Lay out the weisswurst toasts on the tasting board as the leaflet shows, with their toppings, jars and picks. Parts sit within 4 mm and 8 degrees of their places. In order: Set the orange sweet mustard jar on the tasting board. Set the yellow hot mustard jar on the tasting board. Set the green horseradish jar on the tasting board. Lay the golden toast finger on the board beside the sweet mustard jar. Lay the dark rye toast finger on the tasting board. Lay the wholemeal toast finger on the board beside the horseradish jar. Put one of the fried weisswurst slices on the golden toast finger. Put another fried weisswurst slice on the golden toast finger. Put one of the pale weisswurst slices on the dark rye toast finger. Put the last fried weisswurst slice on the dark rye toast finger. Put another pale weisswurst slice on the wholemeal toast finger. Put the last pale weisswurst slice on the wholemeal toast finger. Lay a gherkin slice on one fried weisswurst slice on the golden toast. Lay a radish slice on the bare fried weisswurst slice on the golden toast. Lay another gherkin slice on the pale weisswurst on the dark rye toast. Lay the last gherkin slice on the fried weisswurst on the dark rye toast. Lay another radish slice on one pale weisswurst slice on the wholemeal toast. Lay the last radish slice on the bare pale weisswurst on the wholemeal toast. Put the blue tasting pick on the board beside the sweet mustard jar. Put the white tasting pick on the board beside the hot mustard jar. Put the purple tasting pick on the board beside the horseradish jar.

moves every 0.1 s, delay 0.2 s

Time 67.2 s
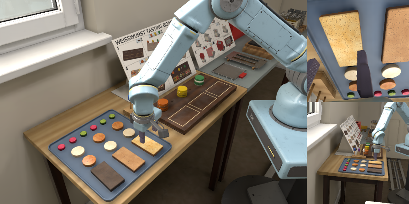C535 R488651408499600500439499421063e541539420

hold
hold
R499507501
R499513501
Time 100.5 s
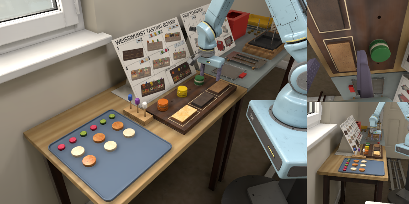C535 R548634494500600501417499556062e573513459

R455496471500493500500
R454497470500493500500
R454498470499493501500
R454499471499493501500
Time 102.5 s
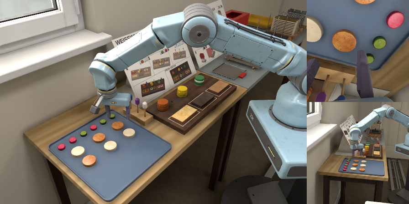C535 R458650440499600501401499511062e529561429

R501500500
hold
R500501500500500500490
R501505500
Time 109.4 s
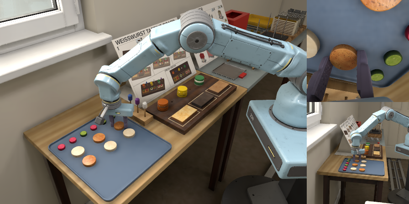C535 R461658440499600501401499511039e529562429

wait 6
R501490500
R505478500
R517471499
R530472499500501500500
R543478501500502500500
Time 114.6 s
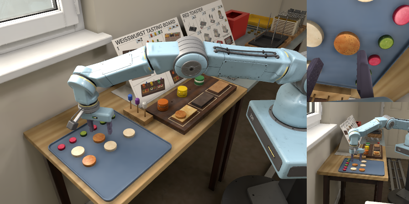C535 R443652423500600500402500519057e523585422

hold
hold
R501506501500500501497
R501512502
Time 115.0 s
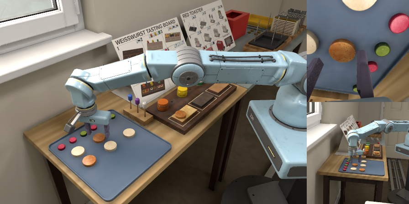C535 R443653423500600500402500519057e523587423

R501513501
R502511501
R502506500
hold
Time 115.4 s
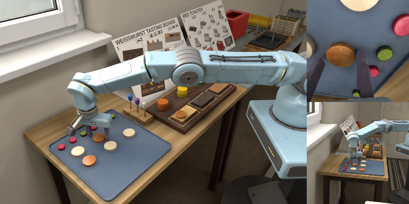C535 R443657423499600500402499519054e523587423

hold
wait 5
R500500500500500500497
hold
hold
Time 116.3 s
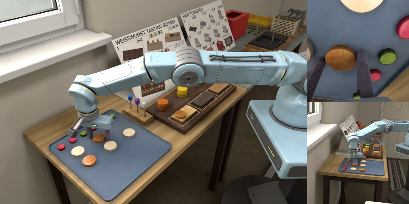C535 R443658423499600500402499519054e523587422

hold
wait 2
R500500500500500500495
hold
hold
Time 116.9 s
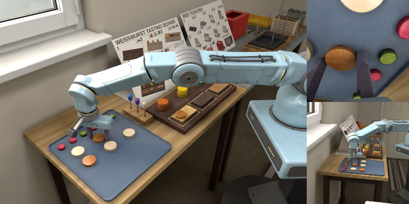C535 R443658423499600500402499519049e523587422

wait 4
R500500500500500500497
hold
hold
hold
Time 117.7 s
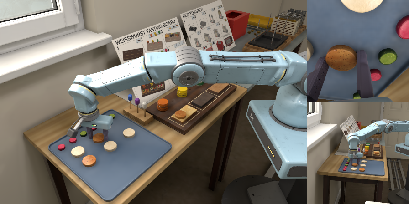C535 R443658423499600500402499519044e523587422

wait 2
R500499500
R500497500
R500495500
R500495500
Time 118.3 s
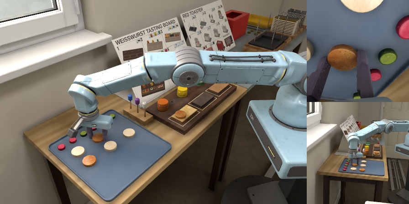C535 R443658423499600500402499519043e523587422

R500497500
hold
hold
R501490500
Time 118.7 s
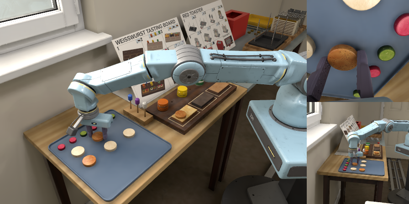C535 R444656423499600500402499519043e523586422

R503480501
R511473505
R519474508
R525475510
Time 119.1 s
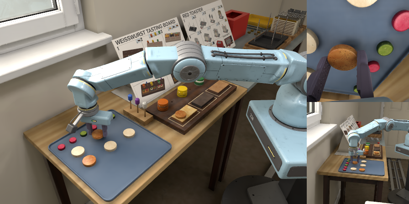C535 R445651424499600500402499519043e525576422

R531480512
R537484515
R542487517
R545490519
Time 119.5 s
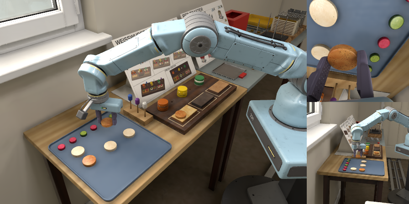C535 R456641428498600500402498519043e533553422

R547492520
R547493520e523464513
R548494521
R547495521
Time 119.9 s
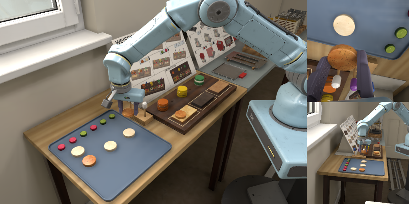C535 R476637436498600500402498519043e543535426

R547496520
R547496521
R548497521
R547499521
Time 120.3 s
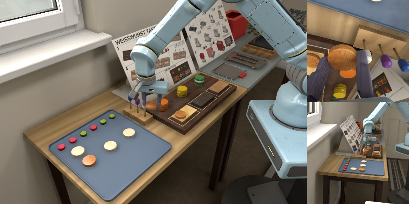C535 R497635445498600500402498519043e553524431

R547502520
R545506519
R537515514
R528524510
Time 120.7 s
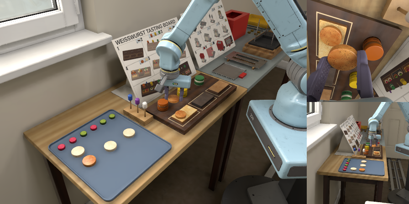C535 R517635454498600500402498519043e562516438

R516529506
R508528503
R503522502
R501514500
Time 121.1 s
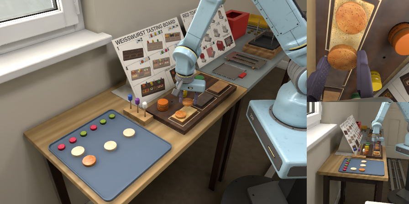C535 R527646457499600500402499519043e557521444

R500507500
hold
hold
R500500500500500500514
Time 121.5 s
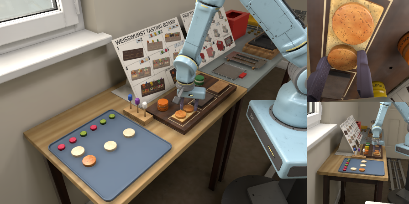C535 R528651458499600500402499519043e554524446

hold
hold
hold
R499498500
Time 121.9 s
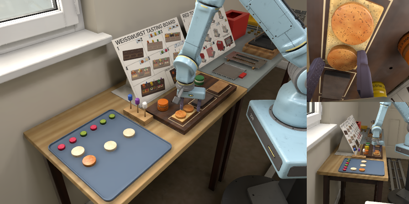C535 R528651458499600500402499519057e554524446

R498490500
R495482498
R486480493
R475483488
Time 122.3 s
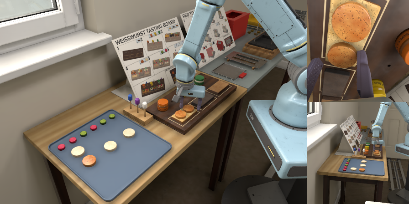C535 R527647457499600500402499519057e557521444

R464490483e494504482
R457496479e486512482
R454502477e481517481
R455505477e479520482
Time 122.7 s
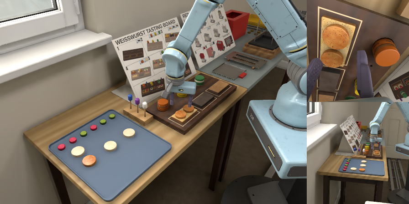C535 R512642451499600500402499519057e555522436

R455507477e479523483
R455507477e479525483
R454507477500500500500e479527484
R455508478e479529486
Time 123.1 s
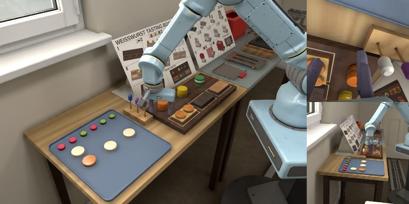C535 R493644441499600500402499519057e545532428

R456511479e480532487
R459513479e481533488
R470515484e484529492
R482514491
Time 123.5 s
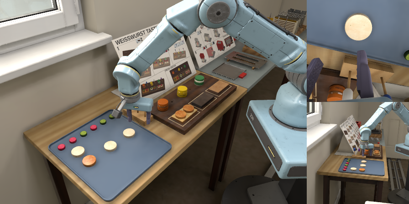C535 R474649431500600500402500519057e536546422

R492509497
hold
hold
hold
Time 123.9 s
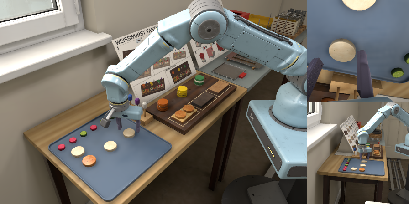C535 R469653429499600500402499519057e533552421

R501507501500500500497
R501512502
R502514502
R502510501
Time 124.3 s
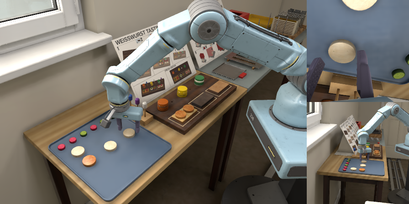C535 R469655430499600500402499519054e533553421

R501506500
hold
hold
hold
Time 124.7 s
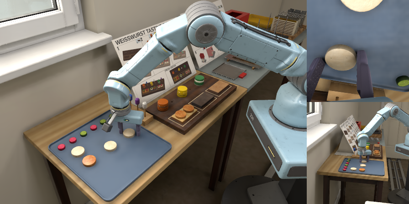C535 R470658430499600500402499519054e532555421

R500500500500500500492
hold
hold
hold
hold
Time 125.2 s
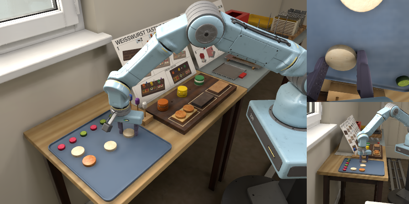C535 R470658430499600500402499519046e532555421

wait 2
R500500500500500500497
R502494500
R504484501
R512477506
R524474513
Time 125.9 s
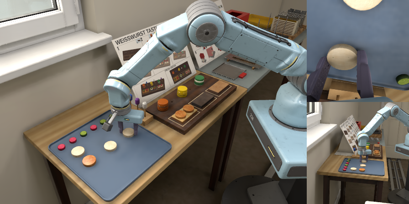C535 R471655430499600500402499519043e533552421

R536477519
R543482523
R546489525
R546492526
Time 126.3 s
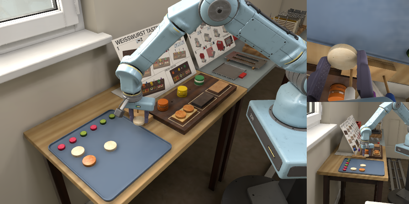C535 R485646437499600500402499519043e542537425

R547493527
R546494528
R545495529
R546496530
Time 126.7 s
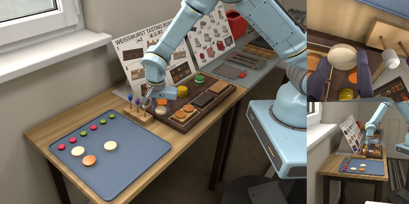C535 R505643449499600500402499519043e551526433

R545497530
R544498530
R543501530
R541505529
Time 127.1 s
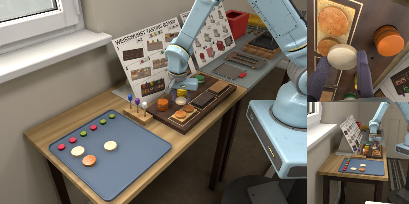C535 R525641462499600500402499519043e560519444

R535511525
R526517518
R515520510
R506517504
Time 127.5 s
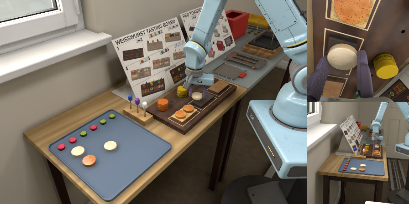C535 R540646472499600500402499519043e564519456

R502511501
hold
hold
hold
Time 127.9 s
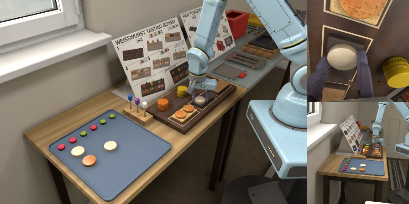C535 R542651473499600500402499519043e561522460

R499500500500500500514
hold
R500500500
hold
hold
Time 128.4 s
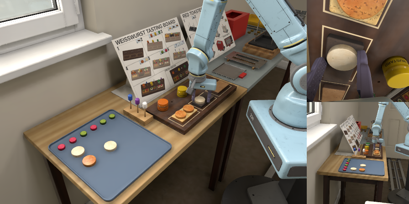C535 R542651473499600500402499519057e561522460

hold
R499495500
R497486499500499500500
R490480492500495500500e511487486
R479479482500489501500e508488480
